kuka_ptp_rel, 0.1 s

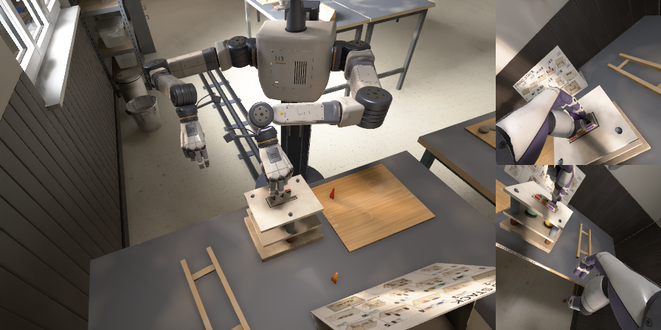R joints 79 64 -71 114 75 -65 23, 540 -230 203, 0 0 -100, 88 48 0, 40, tips 15 19 124, 24 74 125, 6 74 125, -10 40 66, -21 39 59. L joints 91 12 -86 82 50 -104 99, 638 36 218, 6 3 -100, -81 -58 -7, 0, tips 15 -40 124, 24 -56 125, 6 -54 125, -10 -43 56, -22 -42 51. Torso joints 649. Base. Camera 1163 162 878, -66 -25 -71, -27 96 -8

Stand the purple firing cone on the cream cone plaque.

R: GRIP(40.5)
L: PTP_REL {A1 -0.12, A2 0.35, A3 0.12, A4 0.49, A5 0.00, A6 0.43, A7 -0.29}
L: GRIP(0.0)
